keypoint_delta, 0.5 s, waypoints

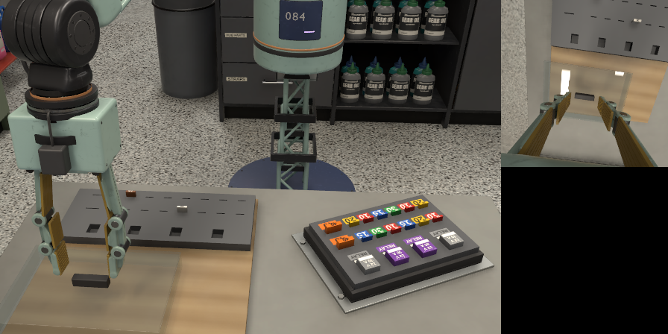R -246 563 614, -1 99 -12, 100 0 -7, 72. Base. Camera 659, 0 55 84, 100 0 0

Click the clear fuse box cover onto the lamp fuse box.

R499523501500500500500501500 B500500500
